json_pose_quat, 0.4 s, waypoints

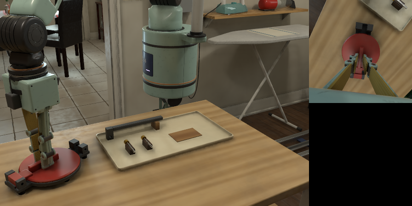R 754 633 56, 0 1 -100, -43 90 1, 20. Camera 808 1423 538, -41 -82 -40, -89 45 0
{"arm": {"position": [0.754, 0.633, 0.056], "rotation": [0.001, 0.220, -0.976, -0.005], "gripper": 0.020}}

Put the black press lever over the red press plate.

{"arm": {"position": [0.752, 0.632, 0.068], "rotation": [0.002, 0.220, -0.976, -0.004], "gripper": 0.024}}
